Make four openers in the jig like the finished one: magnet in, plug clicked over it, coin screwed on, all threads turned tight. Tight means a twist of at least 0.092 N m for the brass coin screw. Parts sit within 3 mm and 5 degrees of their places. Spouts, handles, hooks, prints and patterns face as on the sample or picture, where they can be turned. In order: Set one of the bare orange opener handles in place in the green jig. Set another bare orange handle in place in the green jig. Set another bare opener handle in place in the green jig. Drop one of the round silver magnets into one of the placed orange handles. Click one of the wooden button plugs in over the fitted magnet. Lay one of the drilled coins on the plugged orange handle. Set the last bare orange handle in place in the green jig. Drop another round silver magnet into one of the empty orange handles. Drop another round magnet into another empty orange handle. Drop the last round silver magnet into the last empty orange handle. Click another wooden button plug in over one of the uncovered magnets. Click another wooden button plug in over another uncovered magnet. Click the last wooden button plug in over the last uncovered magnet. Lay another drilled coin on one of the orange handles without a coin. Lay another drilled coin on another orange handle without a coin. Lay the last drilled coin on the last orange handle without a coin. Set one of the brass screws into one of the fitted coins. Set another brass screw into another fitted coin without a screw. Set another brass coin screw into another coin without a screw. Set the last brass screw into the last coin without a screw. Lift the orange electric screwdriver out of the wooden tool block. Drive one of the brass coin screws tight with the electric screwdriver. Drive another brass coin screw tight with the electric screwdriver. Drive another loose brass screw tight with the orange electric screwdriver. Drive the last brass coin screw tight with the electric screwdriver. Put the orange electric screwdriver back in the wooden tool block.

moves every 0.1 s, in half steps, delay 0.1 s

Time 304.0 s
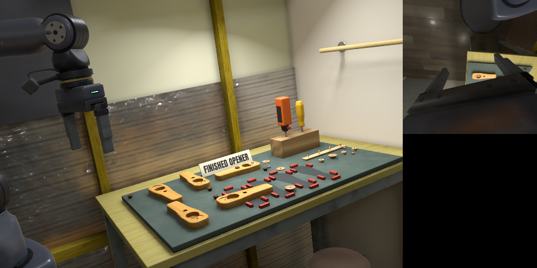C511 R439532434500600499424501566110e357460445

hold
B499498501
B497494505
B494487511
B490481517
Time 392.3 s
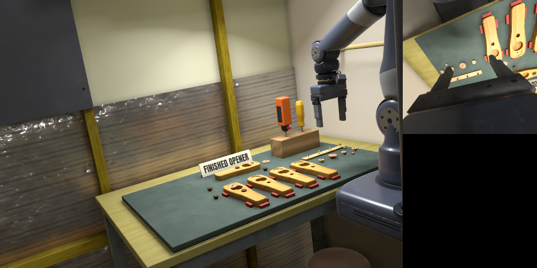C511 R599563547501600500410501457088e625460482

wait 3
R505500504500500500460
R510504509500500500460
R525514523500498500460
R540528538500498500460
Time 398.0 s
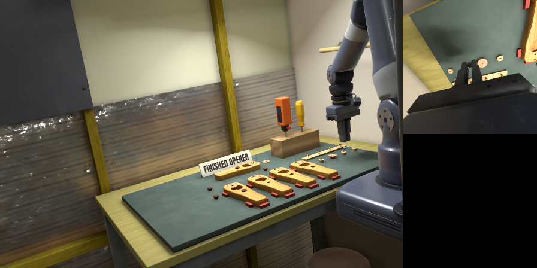C511 R613584563501600501411501454011e621463507

R417500440
R417500438
R417500440
R422502444
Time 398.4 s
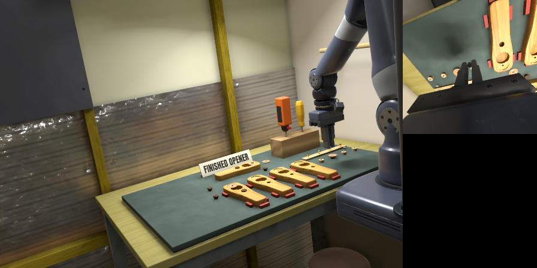C511 R595584550501600501411502454011e617462500

R433500451
R455500467
R476500483
R489500495
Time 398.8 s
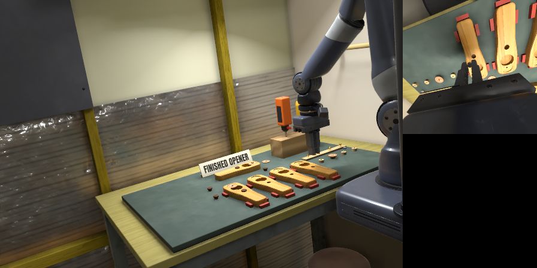C511 R580585540501600501411501454011e613461497

hold
hold
hold
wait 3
R502506499
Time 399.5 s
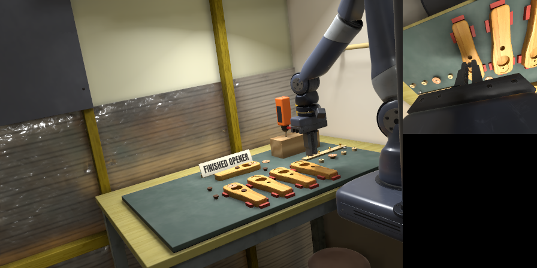C511 R579585539500600501411501454011e613462497

R502514499
R500526500
R500538500
R501534498
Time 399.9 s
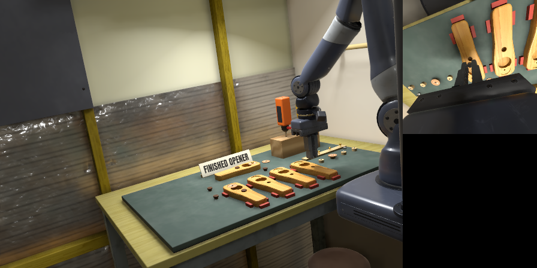C511 R579588539500600501411501454011e611462500

R502522499
R502514501
R500510500
R500506500
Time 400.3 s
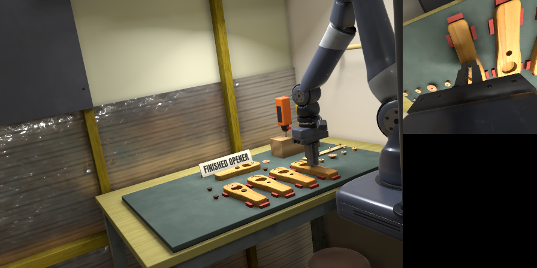C511 R579594539500600501411501453011e607464504

hold
R502500501
hold
hold
R502500501500500500510
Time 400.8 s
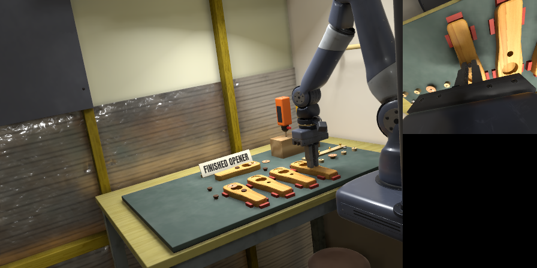C511 R579595539500600501411501453011e606464505

R502500501500500500508
hold
hold
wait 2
R505490505
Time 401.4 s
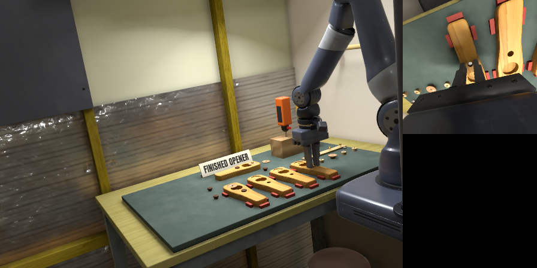C511 R579595539500600501411501453019e606464505

R514482516500500500506
R534486536
R551494555
R562498569
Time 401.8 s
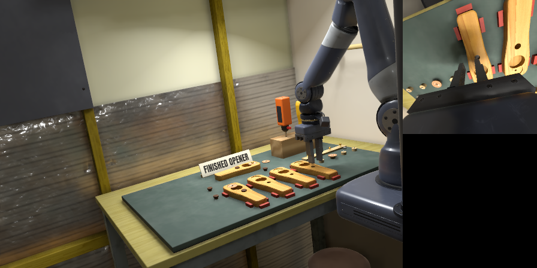C511 R584592545500600501411501453025e609464505

R567498574
R569500575
R568500577
R568500577
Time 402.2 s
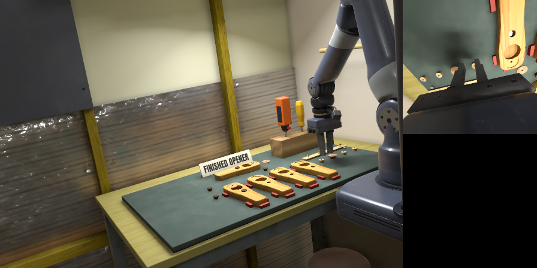C511 R598592561500600500411500454025e614465512

R568500577
R568500577
R568500577
R564500571
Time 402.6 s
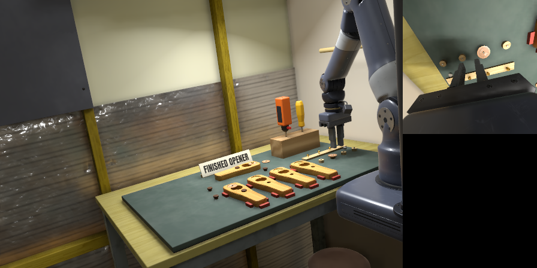C511 R614592577500600500411500454025e619468522

R556500561
R538498542
R519498522
R508500508
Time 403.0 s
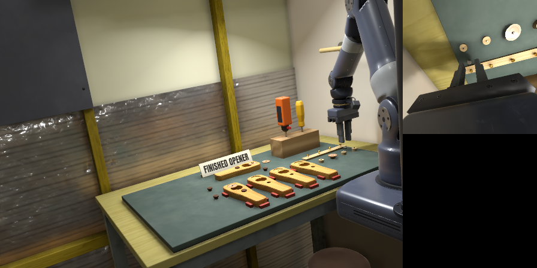C511 R624592589500600500411500454025e624472530

hold
hold
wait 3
R499498498
hold
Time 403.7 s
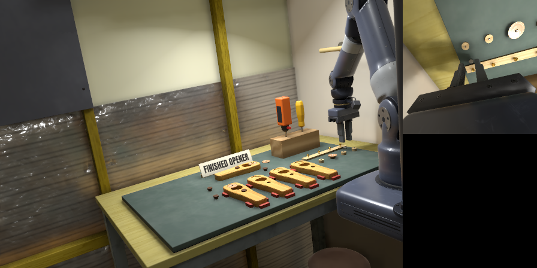C511 R625592589501600500411501454025e624473530

hold
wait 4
R501506498
R501516498
R500524500
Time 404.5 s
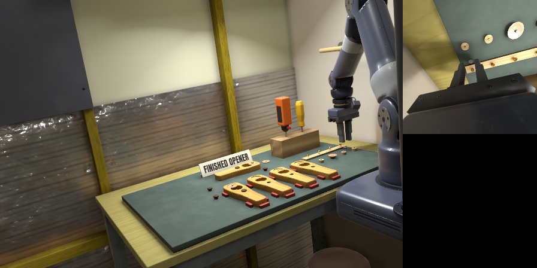C511 R624592589501600501411501454025e624473530

R498528499498500501500
R498522499
R501512498
R501504498
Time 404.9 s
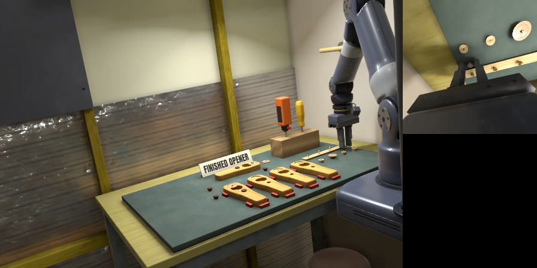C511 R624598589500600499411500454025e624476534

R501502498
hold
hold
hold
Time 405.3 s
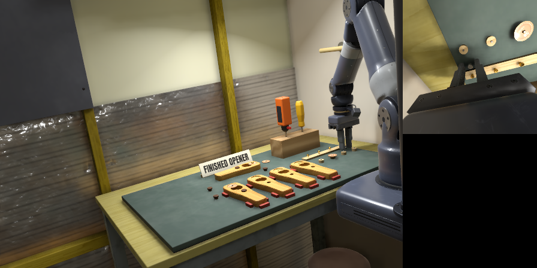C511 R624599589500600499411500454025e624476535

R500500500500500500483
hold
hold
hold
hold
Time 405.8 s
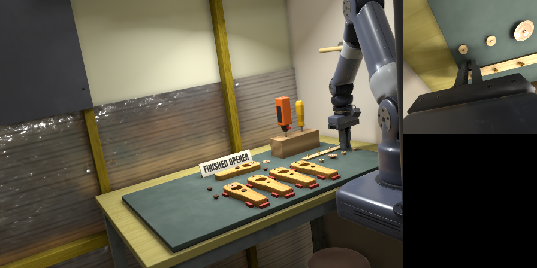C511 R624599589500600499411500454011e624476535

R502498499500500500497
R502498499500500500497
R501500498502500501497
R500500500502500501497
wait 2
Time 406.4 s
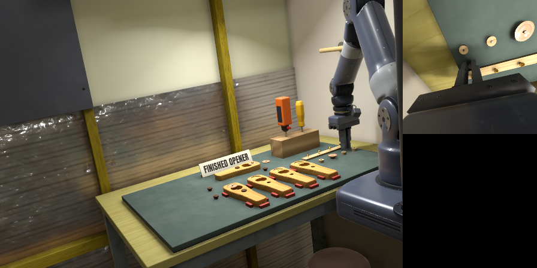C511 R624599589500600500411500453011e624476535

hold
hold
R501486498
R499468498
R494444492
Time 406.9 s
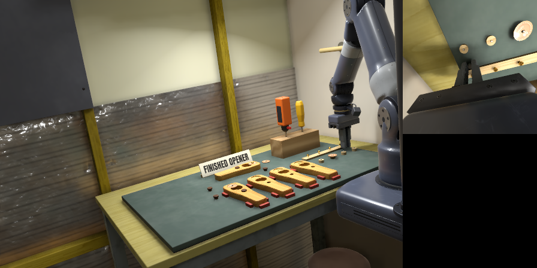C511 R624597589500600500411500454011e624475534

R484432483
R463448461
R442474441
R429490427
